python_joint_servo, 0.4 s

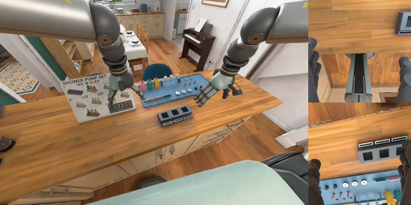R joints -14 128 20 123 -70 31 51, 415 -374 1222, 0 0 -100, 0 100 0, 126, tips 0 -75 145, 23 74 147, 0 74 147, -23 74 147. L joints 134 13 -118 103 -64 38 -91, 484 37 1237, 0 0 -100, 0 -100 0, 126, tips 0 76 145, 23 -74 147, 0 -74 147, -23 -74 147. Torso joints 865. Base. Camera 131 -16 1590, 65 -14 -75, -22 -98 0
right.servo_j([-0.249, 2.235, 0.358, 2.147, -1.217, 0.548, 0.882])
right.gripper.move(0.126)
right.move_thumb(0.000, -0.075, 0.145)
right.move_index(0.023, 0.074, 0.147)
right.move_middle(0.000, 0.074, 0.147)
right.move_ring(-0.023, 0.074, 0.147)
left.servo_j([2.345, 0.220, -2.054, 1.806, -1.110, 0.665, -1.586])
left.gripper.move(0.126)
left.move_thumb(0.000, 0.076, 0.145)
left.move_index(0.023, -0.074, 0.147)
left.move_middle(0.000, -0.074, 0.147)
left.move_ring(-0.023, -0.074, 0.147)
torso.move(0.865)
base.move(0.000, 0.000, 0.000)

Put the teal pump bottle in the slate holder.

right.servo_j([-0.245, 2.231, 0.354, 2.147, -1.219, 0.547, 0.878])
left.servo_j([2.346, 0.218, -2.052, 1.806, -1.111, 0.666, -1.583])
base.move(0.015, 0.068, -0.053)
